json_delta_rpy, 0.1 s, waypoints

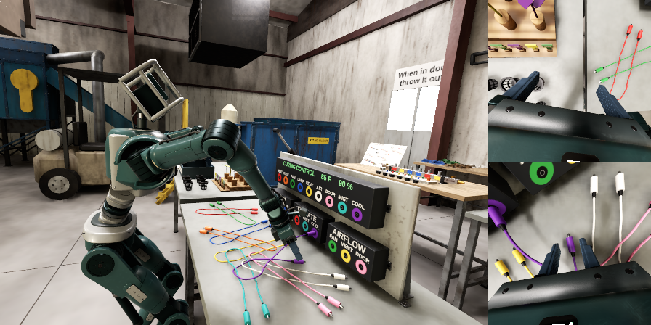R 533 -403 41, 48 -17 -86, -35 -94 -1, 38. L 396 386 223, 36 -9 -93, -25 -97 0, 110. Base. Camera 77 -1038 469, 35 92 -16, 94 -35 5

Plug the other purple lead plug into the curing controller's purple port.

{"right": {"position": {"x": -0.8, "y": 0.5, "z": -22.7}, "rotation": {"roll": 0.0, "pitch": 0.0, "yaw": -0.1}}, "left": {"position": {"x": 0.8, "y": 0.0, "z": 0.8}}, "base": {"forward": 0.0, "left": 0.1, "turn_left": 0.0}}
